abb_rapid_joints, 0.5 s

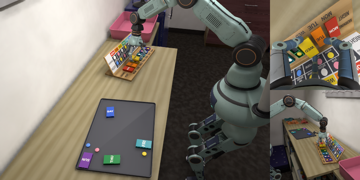R joints 23 46 73 17 56 -51, 561 -196 68, 6 19 -98, 95 29 11, 67, tips 0 -44 146, 31 18 145, -39 23 147. Torso joints 272. Base. Camera 305 907 741, 17 -75 -64, -98 -22 0
MoveAbsJ [23.2,45.8,73.3,17.4,55.9,-50.8], vmax, fine, tool0;
g_MoveTo 67.2;
Set_thumb [0.0,-43.8,145.7];
Set_index [30.6,18.1,145.5];
Set_middle [-39.3,23.0,146.8];
Set_torso [271.9];
Set_base [0.0,0.0,0.0];

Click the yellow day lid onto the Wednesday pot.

MoveAbsJ [23.5,47.0,72.8,17.6,55.3,-52.1], vmax, fine, tool0;
g_MoveTo 52.1;
Set_thumb [0.0,-38.4,144.7];
Set_index [30.4,18.1,145.5];
Set_middle [-33.3,15.1,145.8];
